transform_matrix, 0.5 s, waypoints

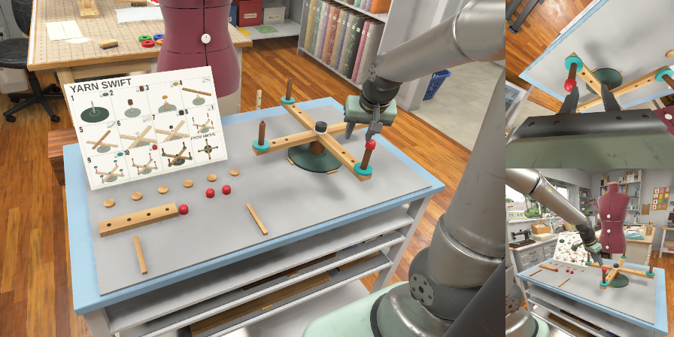R 453 -146 229, 32 -18 -93, 50 87 0, 42. Base. Camera -119 446 714, 70 -36 -62, -42 -91 5
matrix: -0.806 0.501 0.317 0.453 0.468 0.866 -0.178 -0.146 -0.364 0.005 -0.932 0.229; gripper: 0.042
base: 0.000 0.000 0.000

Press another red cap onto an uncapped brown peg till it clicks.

matrix: -0.928 -0.065 0.367 0.488 -0.060 0.998 0.026 -0.019 -0.368 0.003 -0.930 0.186; gripper: 0.046
